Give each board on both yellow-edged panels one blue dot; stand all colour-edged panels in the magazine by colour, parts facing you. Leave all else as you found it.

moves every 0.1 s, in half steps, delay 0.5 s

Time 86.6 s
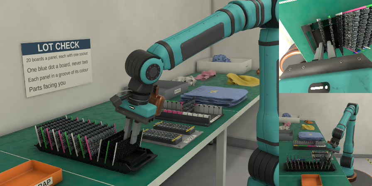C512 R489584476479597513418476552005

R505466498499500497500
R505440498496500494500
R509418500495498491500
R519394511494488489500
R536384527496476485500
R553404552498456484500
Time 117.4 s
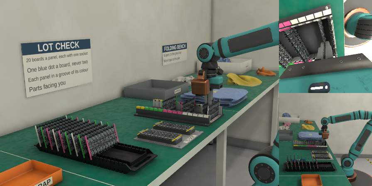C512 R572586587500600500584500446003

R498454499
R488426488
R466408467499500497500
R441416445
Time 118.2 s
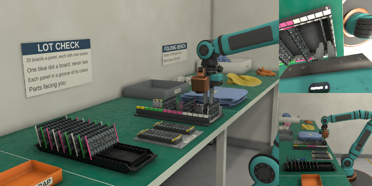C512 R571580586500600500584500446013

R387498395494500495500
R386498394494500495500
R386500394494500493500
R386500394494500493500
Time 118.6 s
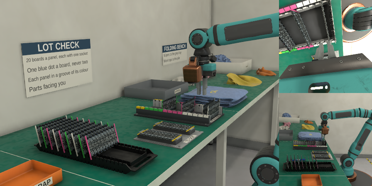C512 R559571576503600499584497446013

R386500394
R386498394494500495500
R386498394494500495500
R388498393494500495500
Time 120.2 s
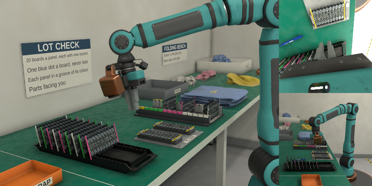C512 R488570512516598490583481447013

R468518468
R487510485
hold
hold
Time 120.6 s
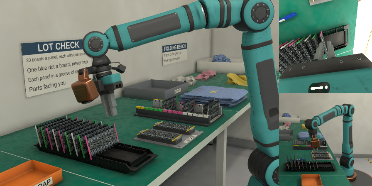C512 R470570497520597488582477447013

hold
hold
hold
hold
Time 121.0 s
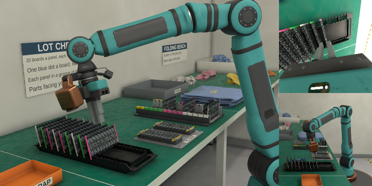C512 R464573491521597487582475448013

hold
R504496500
hold
R504494500
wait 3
R508520497
R513540495500498500500
R517558492
R515558491
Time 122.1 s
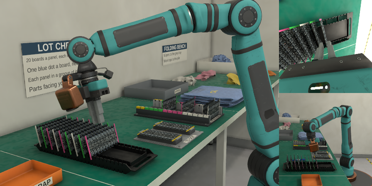C512 R465573491521597487582475448013

R512540492
R509522495
R505506498
hold
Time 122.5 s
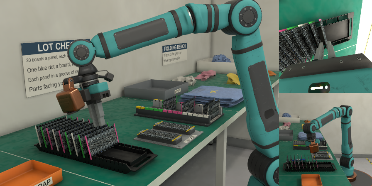C512 R466578491521597487582475448013

hold
R503498499500500500486
hold
hold
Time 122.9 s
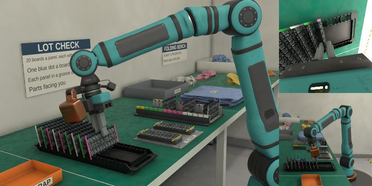C512 R467584490521597487582475448013

hold
R502494501
R502484501503500503500
R502468501505500509500
R503442499509500515500
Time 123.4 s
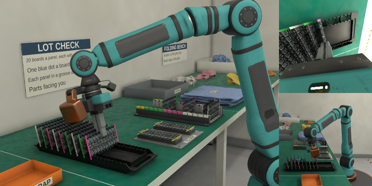C512 R467584490521597487582475448004

R505418502513500521500
R514396513516500527500
R525386533517500530500
R546402563515500526500
R565432589510500518500
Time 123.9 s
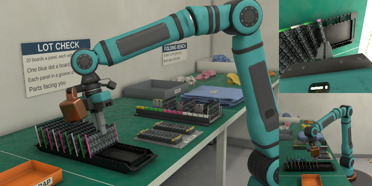C512 R467580490518598489583479448003

R578464610507500510500
R583484618
R586492622
R587496623
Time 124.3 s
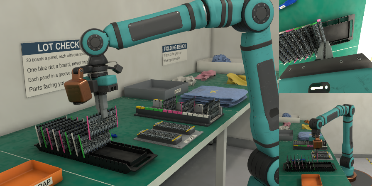C512 R470564494504600497584495447003

R589496623
R589498623
R589498623500502500500
R589498623
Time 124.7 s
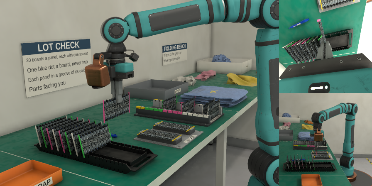C512 R482560511500600500585500447003

R587496623
R587496623
R587498623
R589498623
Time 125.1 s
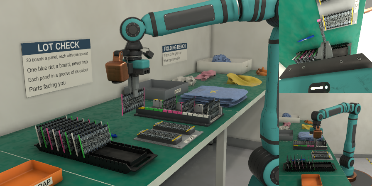C512 R495560530499600500585500447003

R589498623
R589498623
R587496623
R587496623
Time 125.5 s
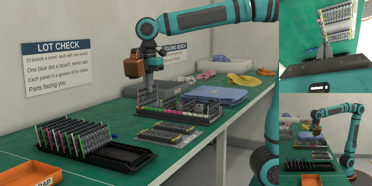C512 R509560549499600499584500446003

R587496623
R587498624
R587502623
R585510619
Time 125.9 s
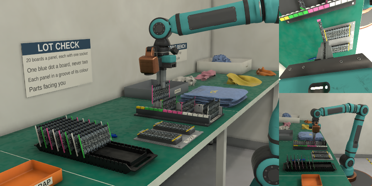C512 R523560569499600499584500446003

R574534603
R559560584
R538578552
R520578529
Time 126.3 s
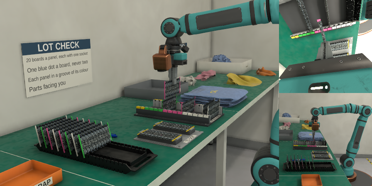C512 R534560585499600499584500446003

R508556510
hold
hold
hold
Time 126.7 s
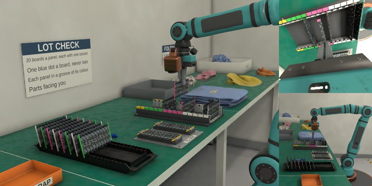C512 R546567602499600499584500446003

hold
hold
hold
R501498498
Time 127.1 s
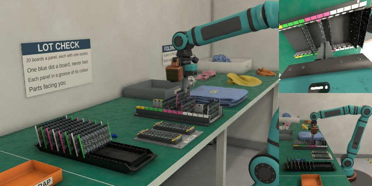C512 R547575603500600500584500446003

hold
R499500497
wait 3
R501498498
hold
hold
R501512498501500498500
R502526501
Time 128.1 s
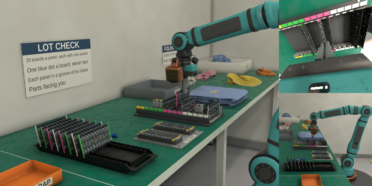C512 R547575603500600500584500446003

R502540501
R500546500
R501548498
R501548498
R501534498
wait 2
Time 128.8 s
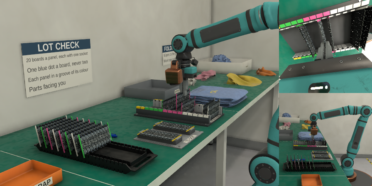C512 R547579603500600500584500446003

hold
hold
R503498499500500500510
hold
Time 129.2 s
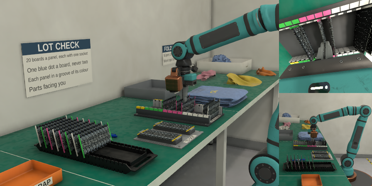C512 R547586603501600500584500446003

hold
hold
R501484498
R501456498
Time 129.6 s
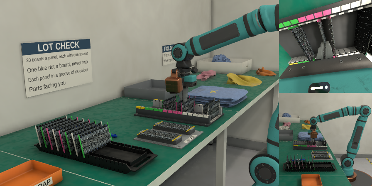C512 R547587603500600500584500446013

R491426487
R474408466498500499500
R451416438497500497500
R432442412498500495500
R418470395496500494500
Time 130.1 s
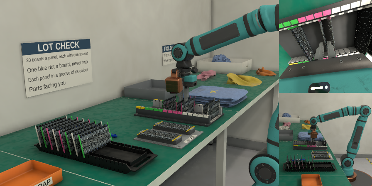C512 R547586603501600500584500446013

R411488385496500494500
R408496382494500493500
R409498380
R407498379494500495500
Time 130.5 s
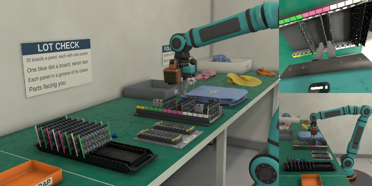C512 R542573598501600499584498446013

R407498379494500495500
R407498379494500495500
R407500379494500493500
R409498380
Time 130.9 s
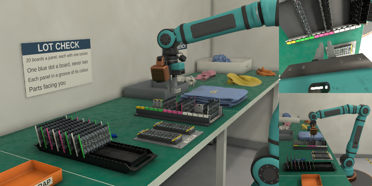C512 R529571581505600498584495446013

R408498382494500495500
R406498381494500495500
R406498381494500495500
R406498381494500493500
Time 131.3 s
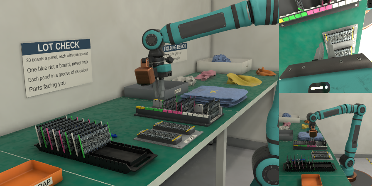C512 R514570563508600496584491446013

R409498380
R408498382494500493500
R408498382
R408498382494500495500
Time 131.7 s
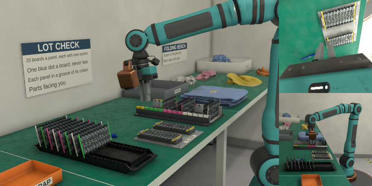C512 R499570545512599493583486446013

R408498382494500495500
R410500383494500493500
R409502385
R420510396496500494500
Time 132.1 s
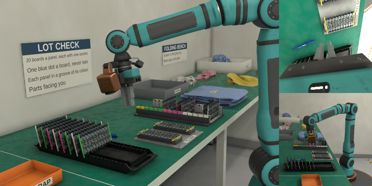C512 R484570527515598491583482447013

R437518417
R457522444496500498500
R479516469
hold
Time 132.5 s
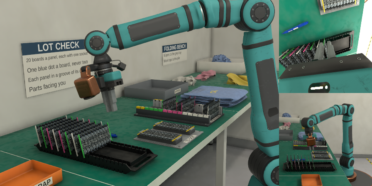C512 R470570509519598489582478447013

hold
hold
hold
hold
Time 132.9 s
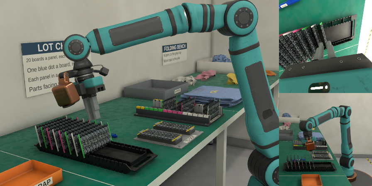C512 R459573496521597488582476448013

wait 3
R504496502
hold
hold
R509518500
R512538497
R516556494
R517556492
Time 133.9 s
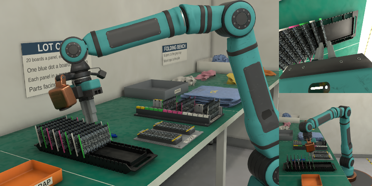C512 R459574495521597487582476448013

R511540494
R508522497
hold
hold
